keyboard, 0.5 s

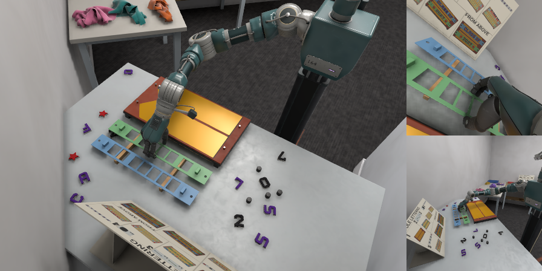R -110 887 609, -1 100 0, -55 -1 -84, 54, tips 15 12 125, 24 81 125, 7 82 126, -10 40 65, -21 39 59. Base. Camera 886, 5 79 61, 100 -6 0

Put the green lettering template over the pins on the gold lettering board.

> r2 x26 thumb 0 5 -1 index 0 -5 0 middle 0 -6 -1 ring 0 1 -2 little -1 0 -1
